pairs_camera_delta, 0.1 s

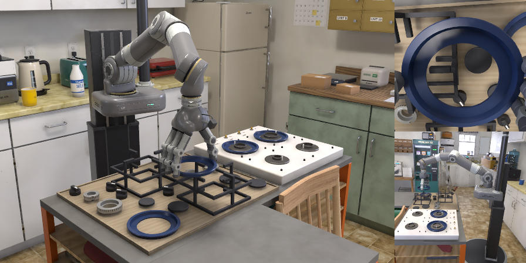R -16 90 1323, 1 96 29, -79 19 -59, 147, tips 0 -84 177, 30 81 180, 0 87 178, -30 82 179. Base. Camera 645, 0 -96 -30

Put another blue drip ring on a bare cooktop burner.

position x=+37 y=-12 z=+36 rotation rx=+0.4 ry=+0.0 rz=+0.2 grip=-15 thumb thumb_x=+0 thumb_y=+22 thumb_z=+4 index index_x=+0 index_y=-8 index_z=+2 middle middle_x=+0 middle_y=-16 middle_z=+4 ring ring_x=+0 ring_y=-9 ring_z=+3 | base forward=+0 left=+0 turn_left=+0.0
